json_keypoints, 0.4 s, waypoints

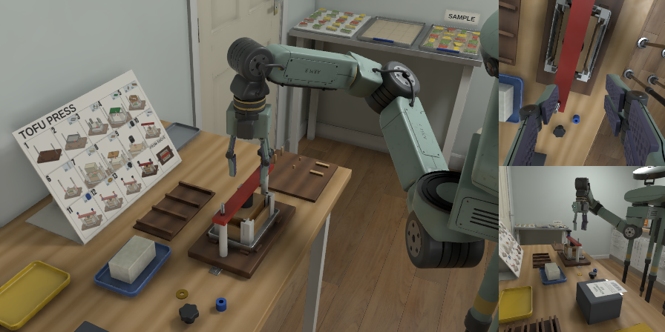R 632 -7 219, 0 0 -100, -96 -28 0, 54. Base. Camera 234 796 802, 37 -76 -54, -89 -45 1
{"arm": {"points": [632.4, -7.7, 339.4, 668.1, 3.0, 219.4, 596.6, -17.6, 219.4]}, "base": [0.0, 0.0, 0.000]}

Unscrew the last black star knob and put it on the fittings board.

{"arm": {"points": [660.3, -156.3, 336.1, 697.5, -156.5, 216.1, 623.0, -156.8, 216.1]}, "base": [-0.2, -0.1, 0.000]}
